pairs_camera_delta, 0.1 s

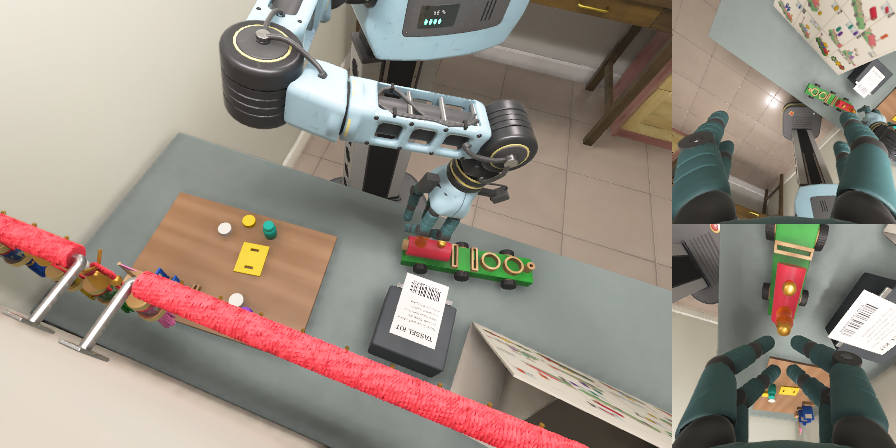R 146 -2 642, -29 49 82, 0 86 -51, 16, tips 18 -17 131, 19 15 131, -19 10 131, -19 -12 131. L 517 -136 331, -3 51 86, -97 19 -14, 112, tips 19 66 131, 19 -66 131, -19 -66 131, -19 66 131. Base. Camera 1463, 3 -51 -86

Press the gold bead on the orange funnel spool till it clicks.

R: position x=+0 y=+0 z=+0 rotation rx=+0.0 ry=+0.0 rz=+0.1 grip=-8 thumb thumb_x=+0 thumb_y=+5 thumb_z=+0 index index_x=+0 index_y=-4 index_z=+0 middle middle_x=+0 middle_y=-5 middle_z=+0 ring ring_x=+0 ring_y=+4 ring_z=+0 | L: position x=+0 y=+0 z=+0 rotation rx=+0.0 ry=+0.1 rz=+0.0 | base forward=+0 left=+0 turn_left=+0.0
